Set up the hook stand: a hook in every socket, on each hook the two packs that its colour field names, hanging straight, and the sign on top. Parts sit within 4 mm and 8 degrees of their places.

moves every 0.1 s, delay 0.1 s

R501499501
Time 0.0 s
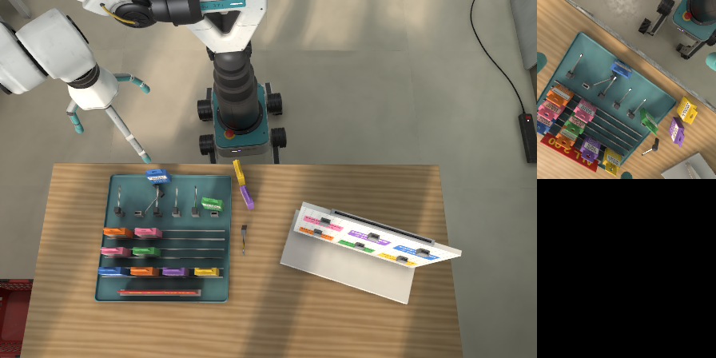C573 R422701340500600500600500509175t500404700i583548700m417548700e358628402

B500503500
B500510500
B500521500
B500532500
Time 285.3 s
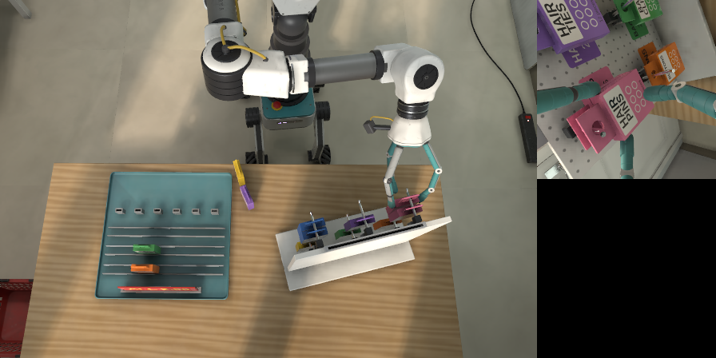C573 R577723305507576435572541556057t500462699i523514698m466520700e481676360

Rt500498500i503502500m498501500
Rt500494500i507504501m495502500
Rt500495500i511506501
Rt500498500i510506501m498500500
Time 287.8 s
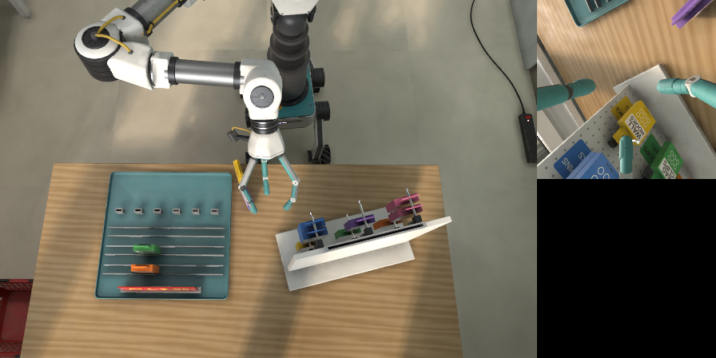C573 R498740306504579439580534550074t500457699i537521699m462522700e410690381

R425515490502504499500e457509547
R425515490502504499500e462506547
R425515490
R425515490501503500500
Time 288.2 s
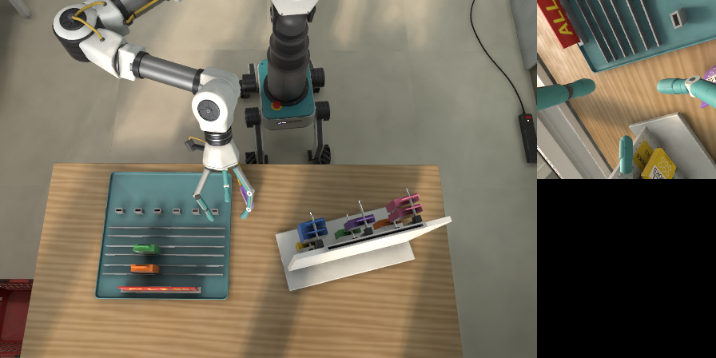C573 R469746302503581441583531546074t500457699i537521699m462521700e393694401

R425515490501504500500
R425515490501504499500
R425514490502504499500
R426515490501504499500
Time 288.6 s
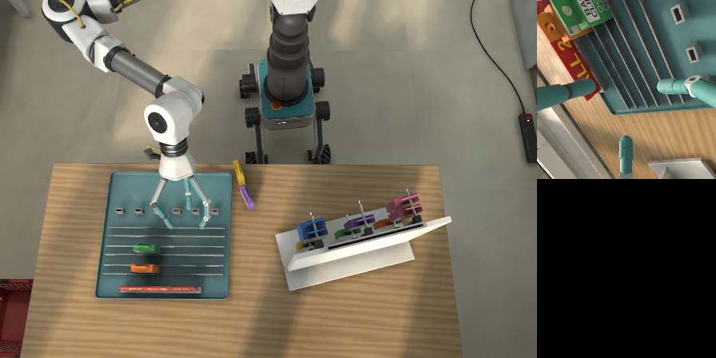C573 R446751298501582442585530544074t500457699i537521699m462521700e387696411

R434518488501503499500
R446523487501503499500
R466526486
R484526487
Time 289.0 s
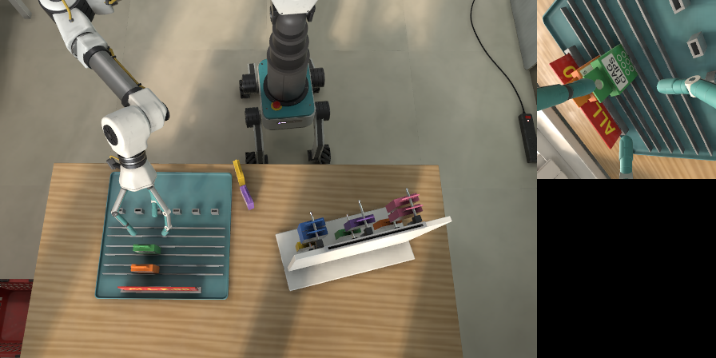C573 R423758295501583444587528541074t500457699i537521699m462521700e383697419

R496519492
hold
R501501500499500501500
hold
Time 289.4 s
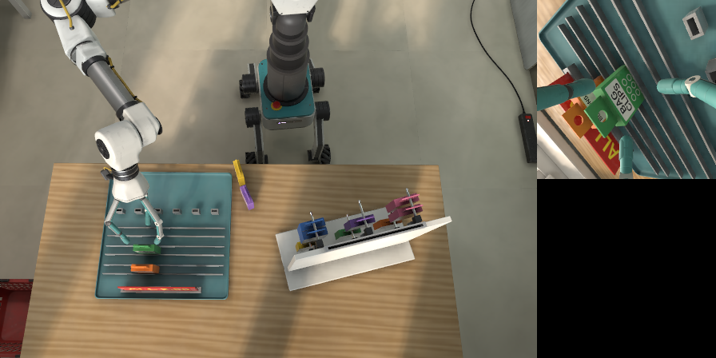C573 R418765291500583444587527541074t500457699i537521699m462521700e384699417

hold
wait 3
R502498501
hold
hold
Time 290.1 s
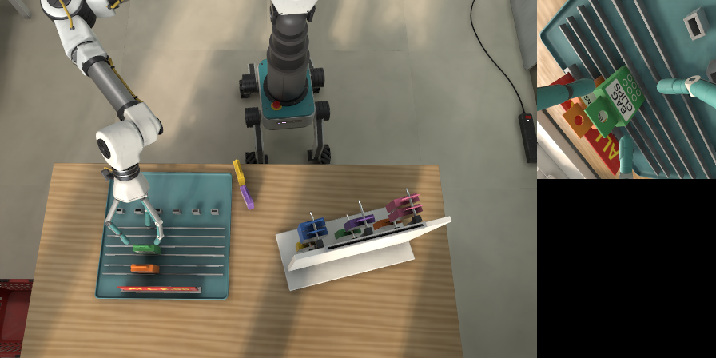C573 R418765291500583444587528541074t500457699i537521699m462521700e384699417

R501503496e502498495
R502509491
R502514489
R502514490
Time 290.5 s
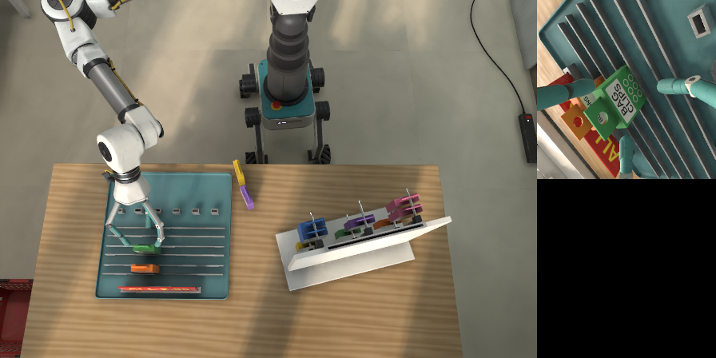C573 R419767289500583444587528541074t500457699i537521699m462521700e384698416

R501509494
hold
hold
hold
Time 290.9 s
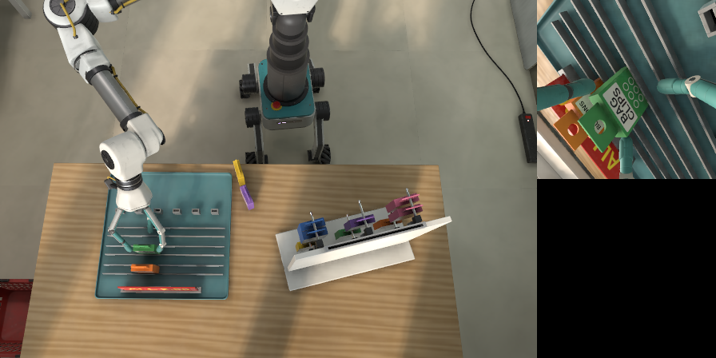C573 R419771287500583444587528541074t500457699i537521699m462521700e386699413

hold
Rt500505501i496497501m505497500
Rt500511500i491495500m510495500
Rt500504499i495497499m506497499
Rt500506498i492496498m508495498
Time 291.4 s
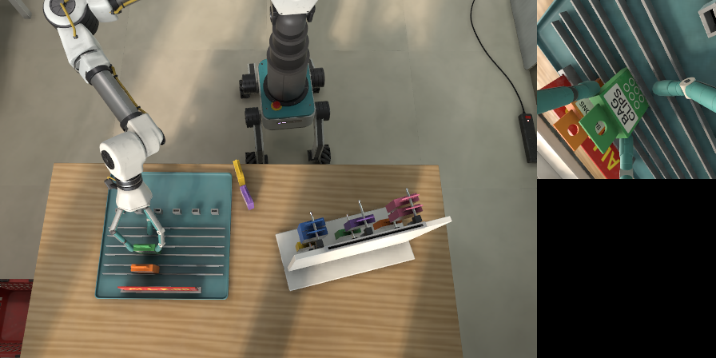C573 R419771287500583444587528541061t500463700i531518699m467519700e386699413

R501493502t500505499i495497499
R501482501t500507500i494497500m508494499
R510470503502500500500i497498500m507493499
R527462506505499500500t500506499m506492499
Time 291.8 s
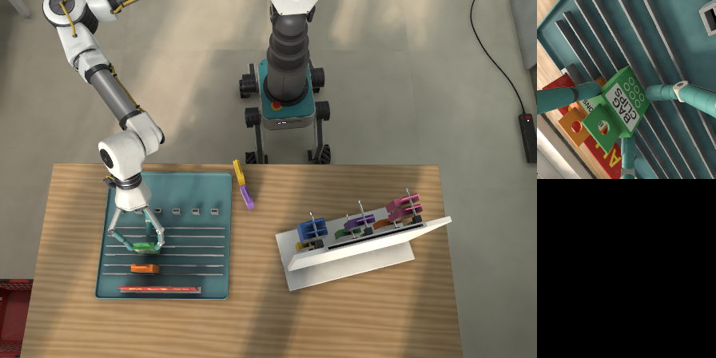C573 R419768287500583444587528541055t500464699i524514698m470520699e385699413

R548463510508498500500m505491499
R565469513510496501500e517487469
R574476515510496501500e521485465
R578481517510495501500
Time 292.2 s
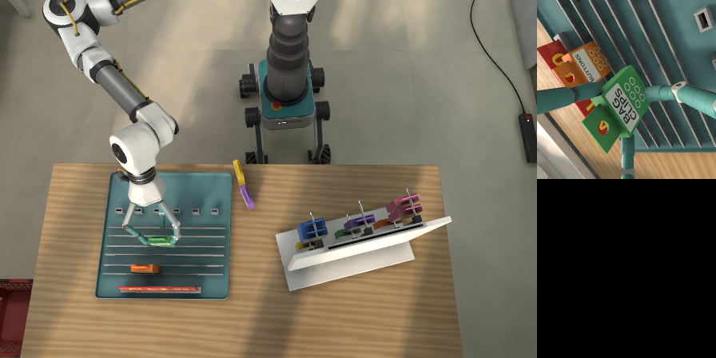C573 R438756291501588452585524546054t500464699i524514698m469520700e390694404

R580484518508496501500
R580487519506496500500
R581490519505496500500
R580491519503495500500e531492466
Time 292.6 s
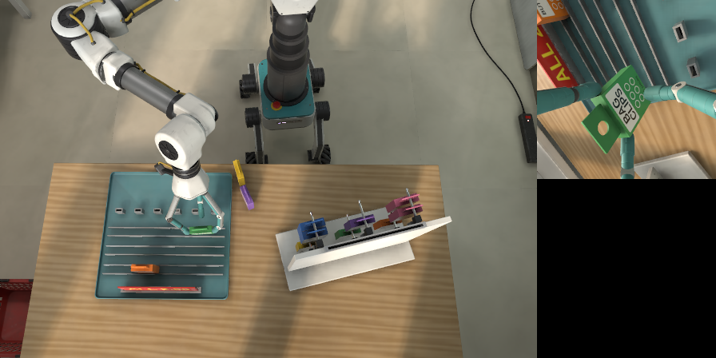C573 R461753296502591459583521551054t500464699i524514698m469520700e397692395

R581493519502495500500e534491466
R580494519501495500500
R581496520500495499500
R580498520498495499500
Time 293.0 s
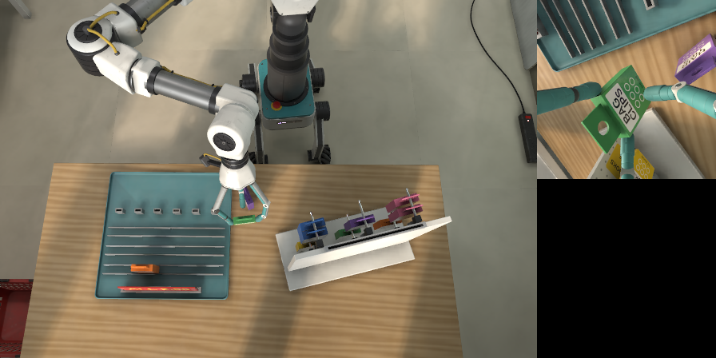C573 R489751302504592462580520556054t500464699i524514698m469520700e408689383

R580501520496496499500m505491498e543500470
R580502520495496499500e546501471
R581504521493496498500e548503473
R580507522491495498500e550507475
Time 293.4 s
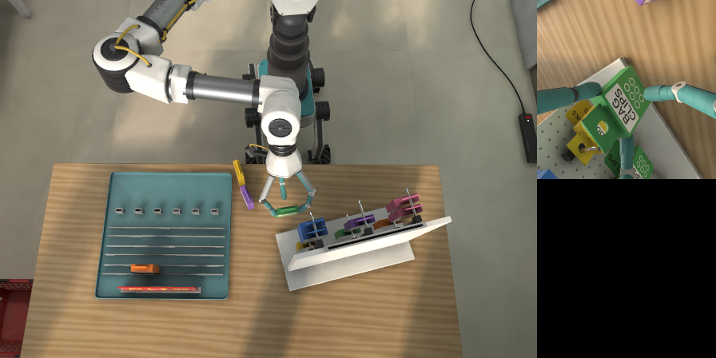C573 R519751309507590457577522560055t500464699i524514698m468519699e428688369

R577509519490495497500e550510478
R570509514490496497500
R556508503492497497500
R537504490494498498500
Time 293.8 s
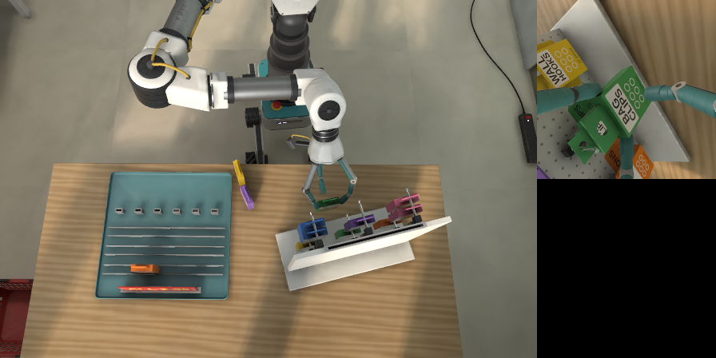C573 R544754312512585448575527560055t500464699i524514698m468519699e445691362

R519501484
hold
R502499495
hold
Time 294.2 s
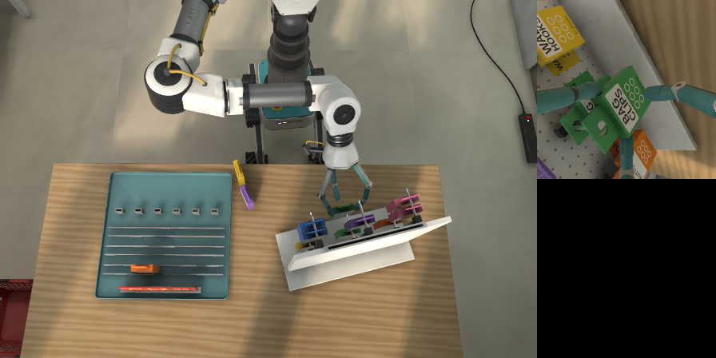C573 R548755308513583446575528560055t500464699i524514698m468519699e449693361

hold
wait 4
R500500501
R500500501500500501500
hold
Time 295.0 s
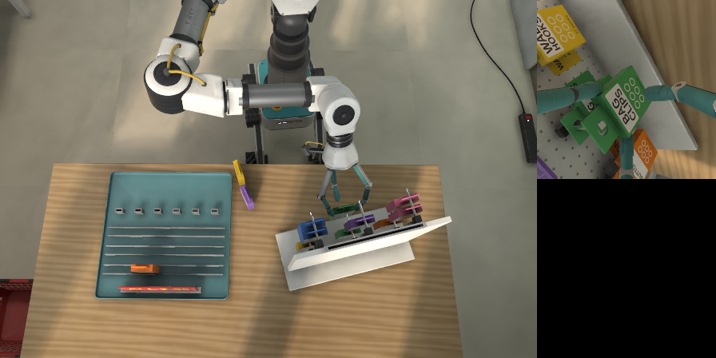C573 R548755308513583446575528560055t500464699i524514698m468519699e449693361

hold
hold
R503498495501499500500
R505498488502499500500
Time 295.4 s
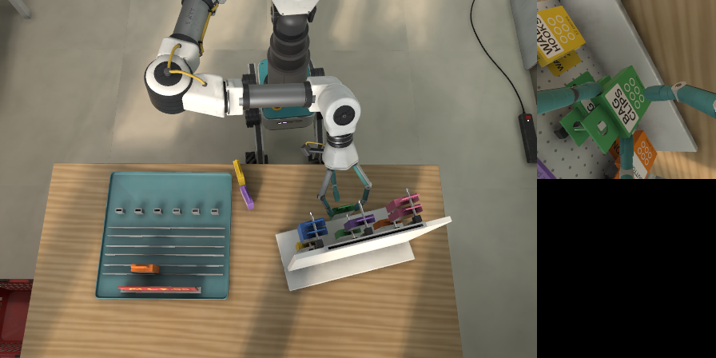C573 R548755308512583446574528561055t500464699i524514698m468519699e449693361

R507500483502499500500
R507502482
R507504483500501500500
R506504485
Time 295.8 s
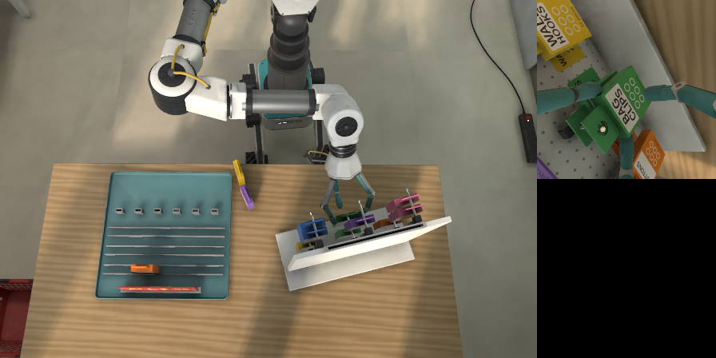C573 R550756302513584448574527562055t500464699i524514698m468519699e451693360

R504503490
R502501495500501500500
hold
R501499501
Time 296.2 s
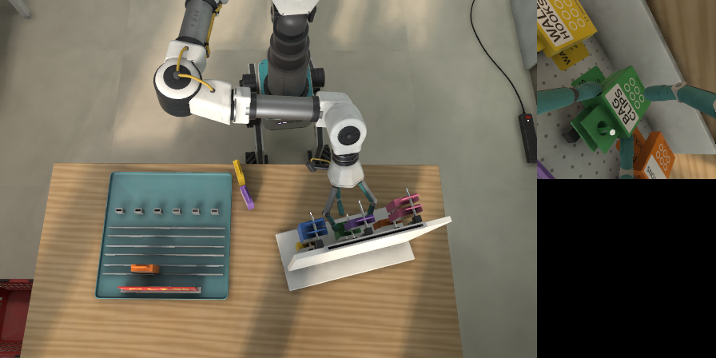C573 R551757298512584448575527561055t500464699i524514698m468519699e453694360

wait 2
Rt500503500m503496499
Rt500501500m500500501
Rt500499500i501501500m499500500
Rt500498500i502501500m499501500
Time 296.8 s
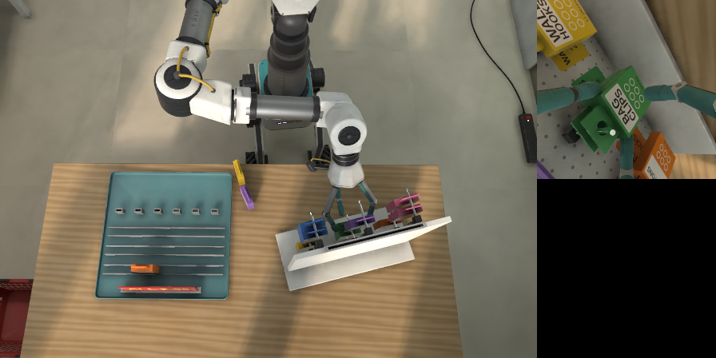C573 R551757298512584448575527561056t500463699i524514698m467519700e454694360

Rt500498500i503502500m499501500
Rt500497500i503502500m498501500
Rt500494500i510506501m495502500
Rt500496500i510506501m497501500
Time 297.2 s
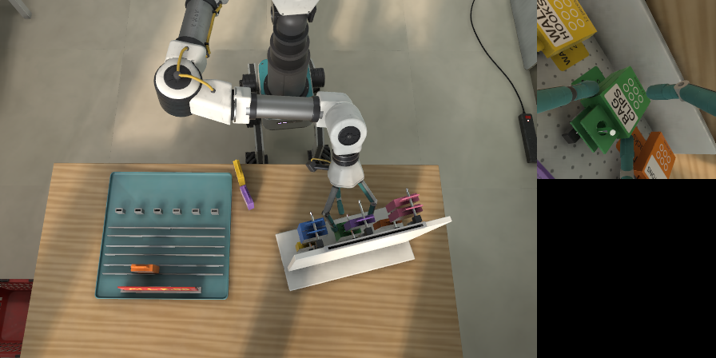C573 R551757298512584448575527561061t500460699i527516698m465521700e454694360

hold
Ri503502500
Ri502501500
hold
hold
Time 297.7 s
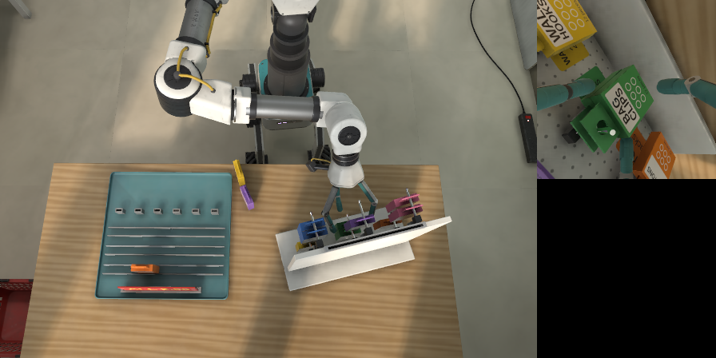C573 R551757298512584448575527561074t500456699i537522699m462522700e454694360

R499499509
R495498518
R484496528e477497505
R470493532e464495509
R450489523e447493516
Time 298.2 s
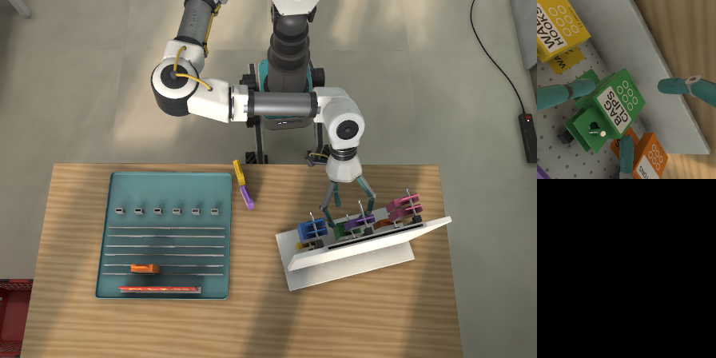C573 R549757303512584448575527561074t500456699i537522699m462522700e451694360

R435486511e436494523
R426485500500501500500e432494529
R423486495500502500500
R423486493500503501500
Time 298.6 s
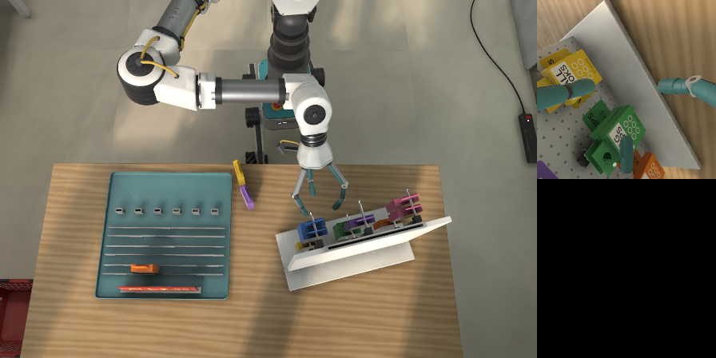C573 R530753308512584447575527560074t500456699i537522699m462522700e431691367

R423487492500503501500
R424488491500504501500
R423489490500504500500e450499543
R423491489500505500500e455499543
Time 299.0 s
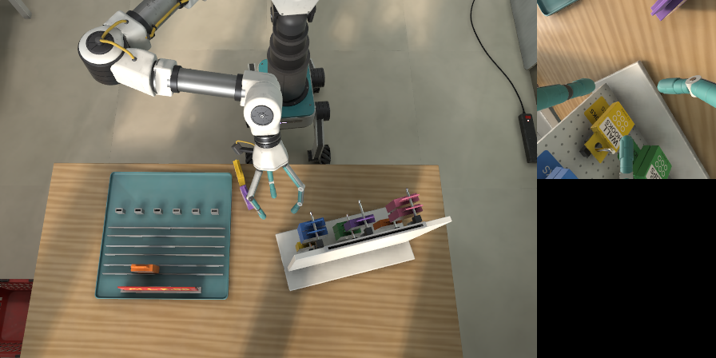C573 R503749305511584447577527558074t500456699i537522699m462522700e411691380

R423493487500505500500e459502543
R424496486499505501500e465503541
R424498483499505501500
R424501482499505501500
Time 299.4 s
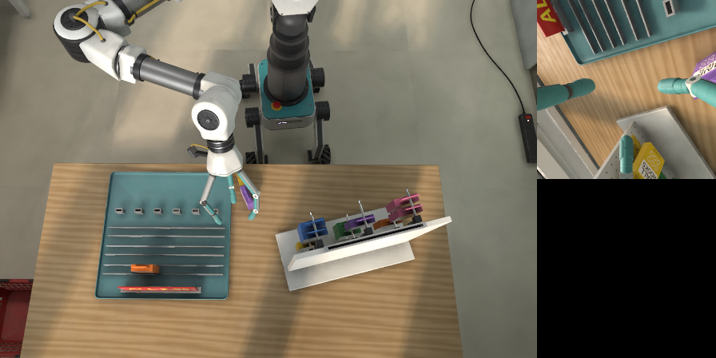C573 R476747301508584446580527553074t500456699i537522699m462522700e397691394

R425504480499506500500
R426507478499506500500
R426510476499506500500
R428514474499505500500
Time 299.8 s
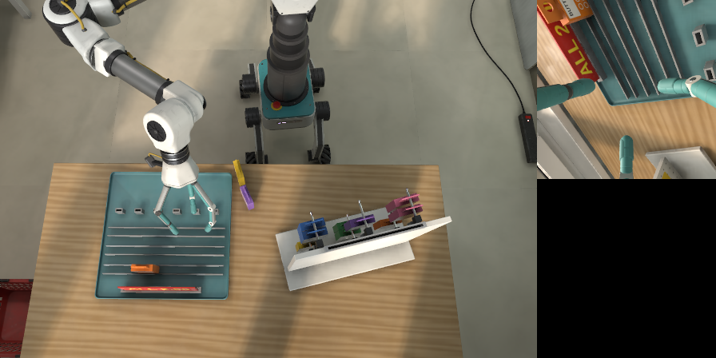C573 R450748294504584445583527548074t500456699i537522699m462522700e390693405

R431519473499505500500e495504508
R440525473499504501500
R452528474499503501500
R471529478
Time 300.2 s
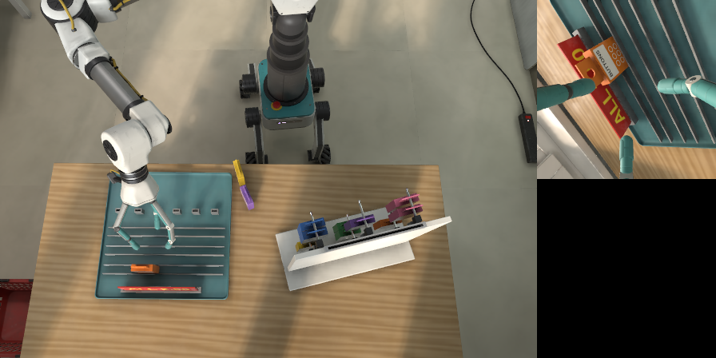C573 R426755285502583445586527543074t500456699i537522699m462522700e387695409

R487528483
R497520490499501500500
hold
hold
